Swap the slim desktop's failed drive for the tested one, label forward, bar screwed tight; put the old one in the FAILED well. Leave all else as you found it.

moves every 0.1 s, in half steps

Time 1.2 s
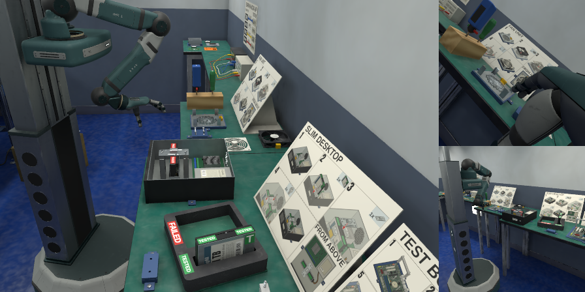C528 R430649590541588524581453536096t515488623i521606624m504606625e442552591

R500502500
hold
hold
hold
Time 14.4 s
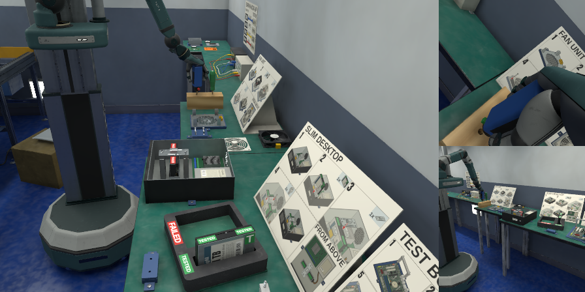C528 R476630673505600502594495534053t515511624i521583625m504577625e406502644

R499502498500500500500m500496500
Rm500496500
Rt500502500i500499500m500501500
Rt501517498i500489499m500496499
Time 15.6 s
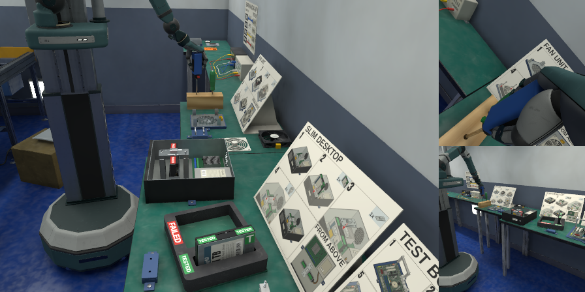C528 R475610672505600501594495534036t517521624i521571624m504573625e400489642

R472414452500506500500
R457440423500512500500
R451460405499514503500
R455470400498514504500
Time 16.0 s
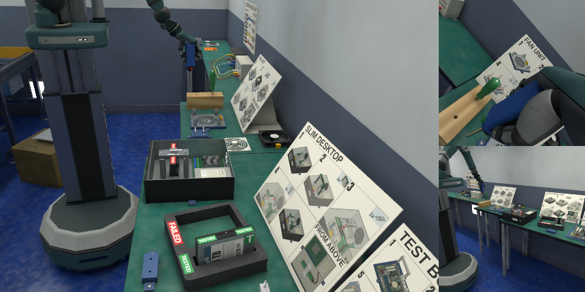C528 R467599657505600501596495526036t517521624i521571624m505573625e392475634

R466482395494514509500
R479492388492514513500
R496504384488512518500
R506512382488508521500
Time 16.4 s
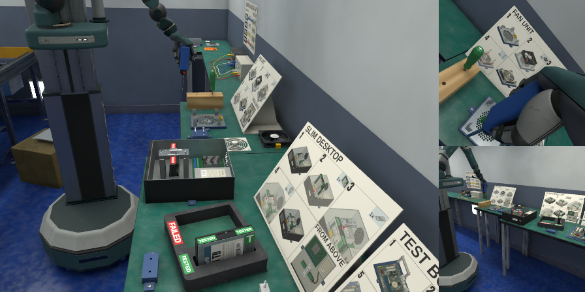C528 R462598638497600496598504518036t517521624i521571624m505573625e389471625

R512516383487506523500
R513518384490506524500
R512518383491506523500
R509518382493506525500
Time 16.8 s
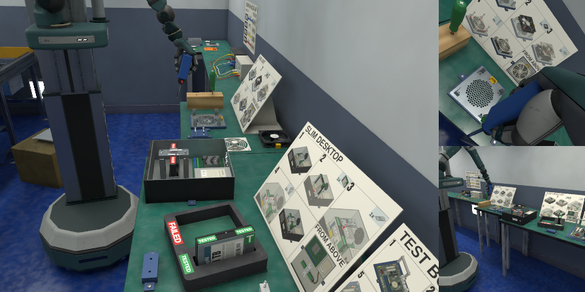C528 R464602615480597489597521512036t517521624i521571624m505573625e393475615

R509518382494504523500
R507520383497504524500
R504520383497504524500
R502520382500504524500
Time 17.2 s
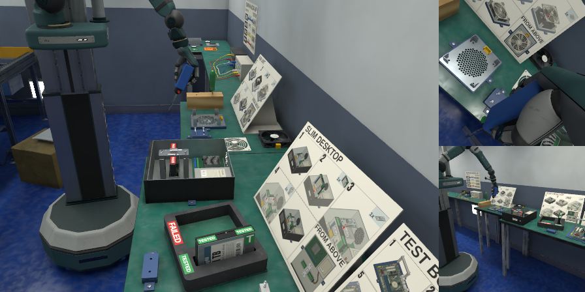C528 R465607589461591487591540508036t517521624i521571624m505573625e399482604

R500522384501502523500
R499526386503502522500
R498536392504500524500t501540484
R496550399507498524500
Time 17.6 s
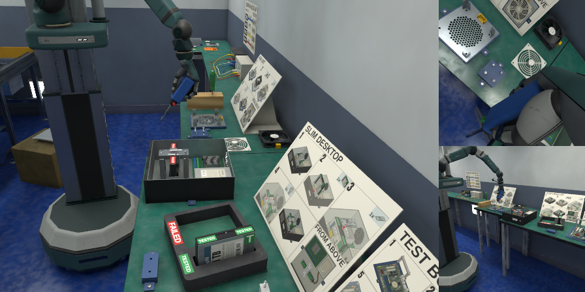C528 R464613567446583490583555509036t516521624i521571624m505573625e404496591

R492566411509496523500
R490580422510494522500
R490584436511492519500
R491580448509492516500
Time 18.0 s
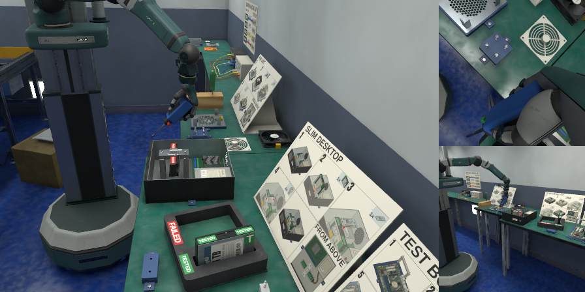C528 R461629551433574493573567517036t516521624i521571624m505573625e408521581

R493562461508494512500
R494540477505496507500
R498518489
R501504497500500500500
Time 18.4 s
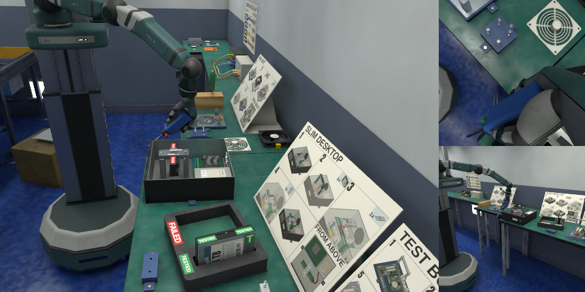C528 R460637547430571494569570521036t516521624i521571624m505573625e407540578

hold
hold
R501498494495504493500
R498500489491510487500
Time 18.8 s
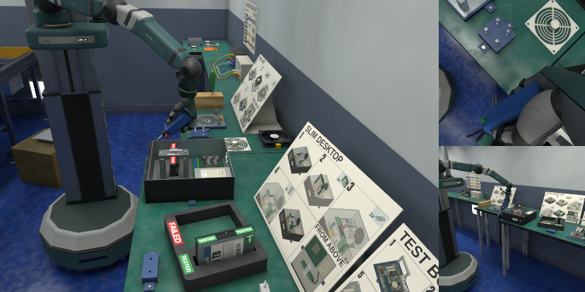C528 R460637546432573494571568518036t516521624i521571624m505573625e407539577

R495500482488514479500
R492500478487516477500
R495498475490514482500
R498498472493510490500
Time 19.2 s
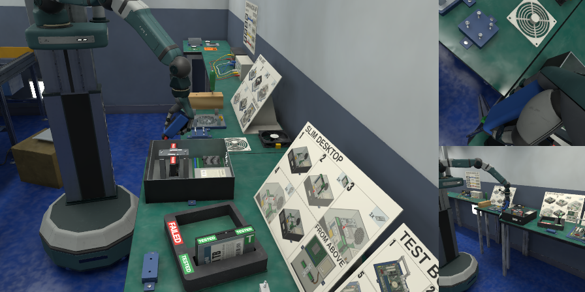C528 R459638542441580495580559505036t516521624i521571624m505573625e406526575

R501498470497508495500
R502498472499506498500
R502498482
hold
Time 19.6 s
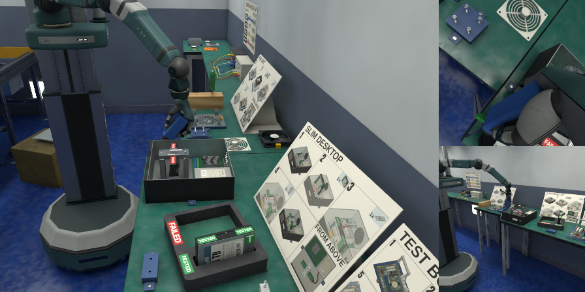C528 R460638538442581497581558502036t516521624i522571624m505573625e405528573

hold
R498492518499496498500
R497478538499494498500
R501442540497498495500
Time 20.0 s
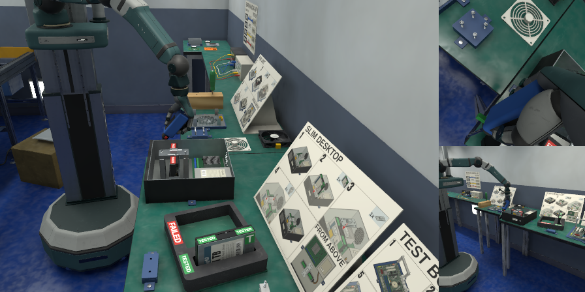C528 R460635542442582495582558504036t516521624i521571624m505573625e405524575

R507408524494504492500
R513390508494508487500
R518390495493512486500
R527400479492518481500
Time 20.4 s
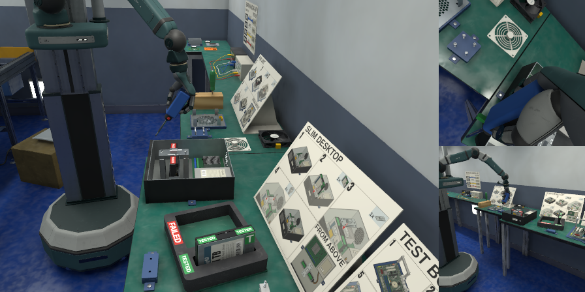C528 R463615543450587494587549496036t516521624i521571624m505573625e402504578

R534410462491524477500
R537428448490526475500
R540442441492526474500
R536454436492526474500
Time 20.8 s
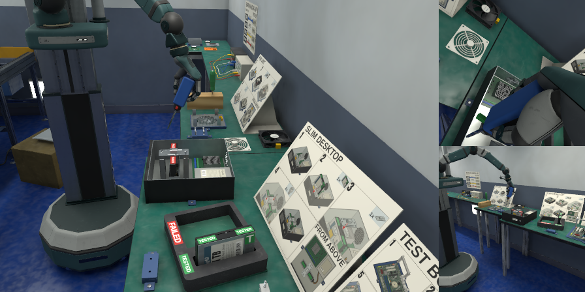C528 R470602534464593496591535479036t516521624i521571624m505573625e398497578

R532460434492526474500
R523468431492526474500
R516478428492526474500
R507490425494526473500
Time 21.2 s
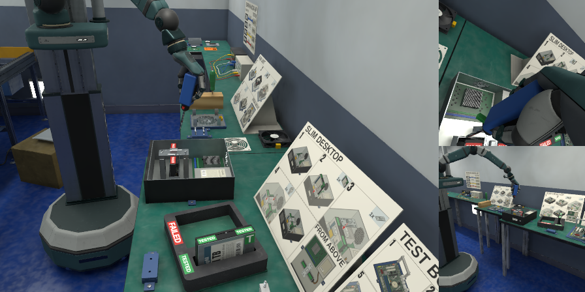C528 R477596519482598496590514458036t516521624i521571624m505573625e395497574

R497502425494528473500
R488510426493526476500
R486510430494522477500
R490508446495516482500
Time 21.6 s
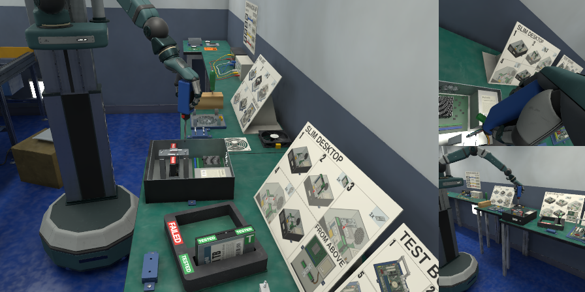C528 R476597505497600495583500444036t516521624i521571624m505573625e393499569

R492506464496512488500t502540484i499480495m500480493
R495502482
R495498493
hold
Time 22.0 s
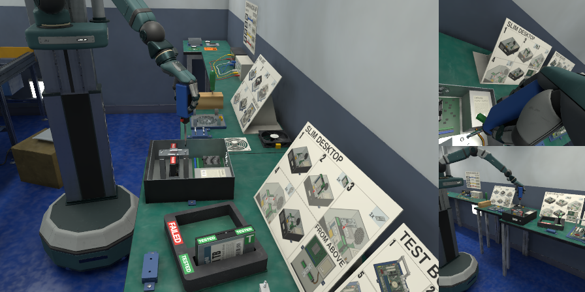C528 R475599501501600493580495440036t516521624i521571625m504573625e392500567

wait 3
R500500500
R500504500
R499512503499502498500
R498516501
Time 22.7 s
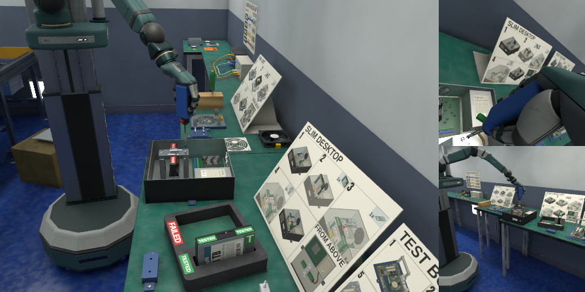C528 R475600501502600493580494440036t516521624i521571625m504573625e392501566

R498516501500500500500
R500514500
R500514500
R498516501
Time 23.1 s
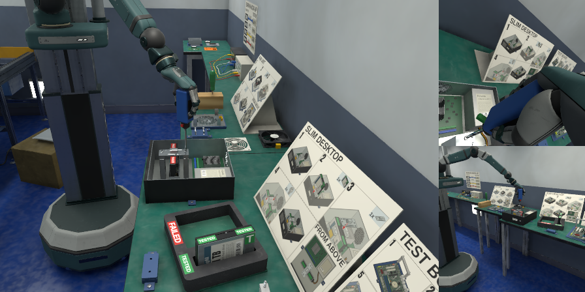C528 R475603501502600493580494440036t516521624i521571625m504573625e393503566

R498516501
R498522501
R500524500
hold
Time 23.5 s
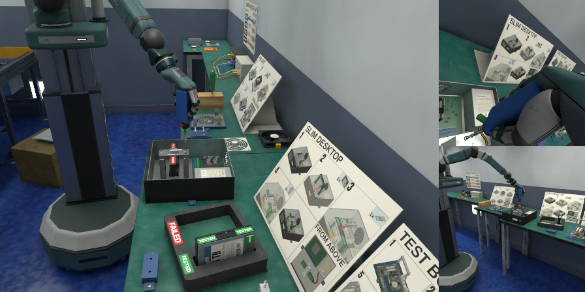C528 R475604501502600493580494440036t516521624i521571625m504573625e393504566

Rt504540484i499478492m501483494
hold
hold
R498526501
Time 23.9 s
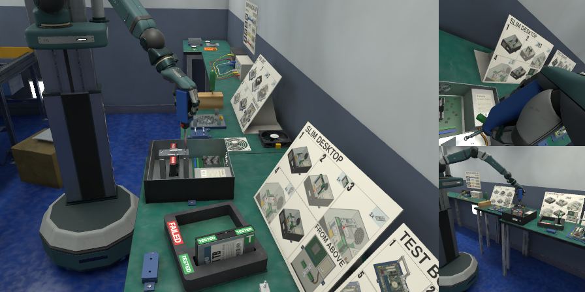C528 R476604501502600493580494440036t516520624i520570624m504572625e393504566

hold
hold
hold
hold
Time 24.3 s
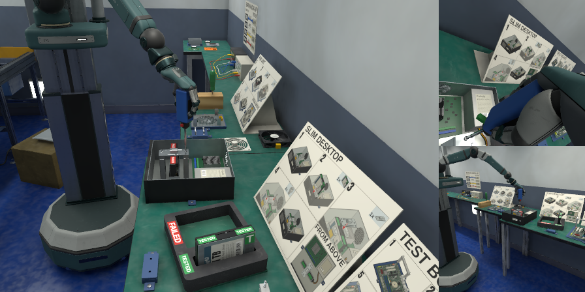C528 R475603501503600493580494440036t516520624i520570624m504572625e393504566

hold
hold
hold
hold
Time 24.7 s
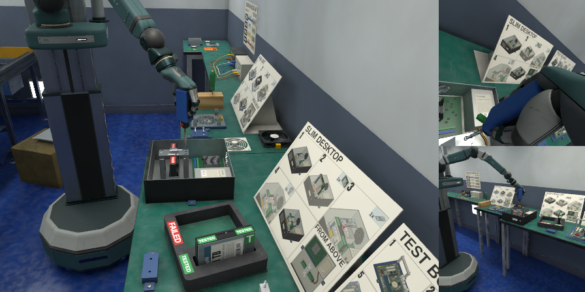C528 R475603501503600493580494440036t516520624i520570624m504572625e393504566

R498526501
hold
hold
R498528501
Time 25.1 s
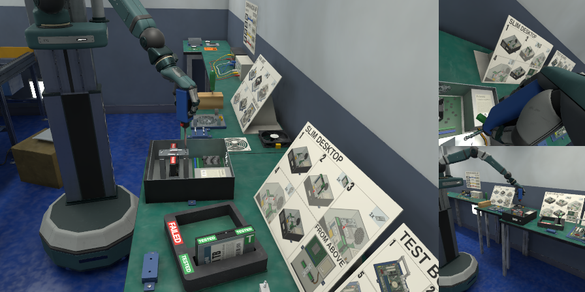C528 R475603501503600493580494440036t516520624i520570624m504572625e393504566

hold
hold
R498526501
hold
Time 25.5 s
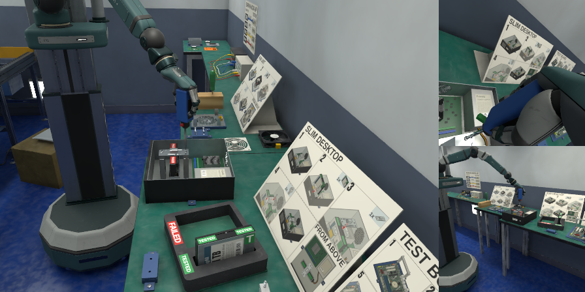C528 R475603501502600493580494440036t517520624i520570624m504572625e393504566

hold
hold
hold
hold
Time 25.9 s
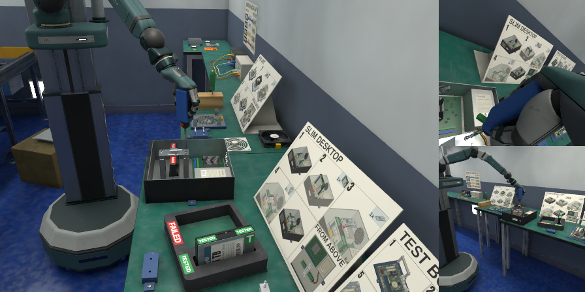C528 R475603501503600493580494440036t517520624i520570624m504572625e393504566

hold
hold
R498528501
hold
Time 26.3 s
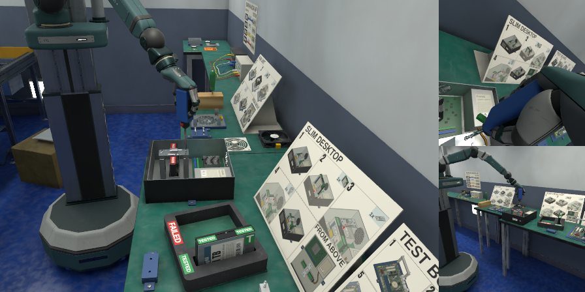C528 R476603501503600493580494440036t517520624i520570624m504572625e393504566

hold
hold
R498526501
hold
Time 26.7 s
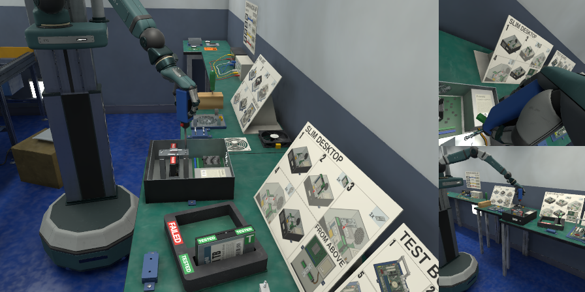C528 R475603501502600493580494440036t517520624i520570624m504572625e393504566

hold
R498514501
R498502501
R500492500
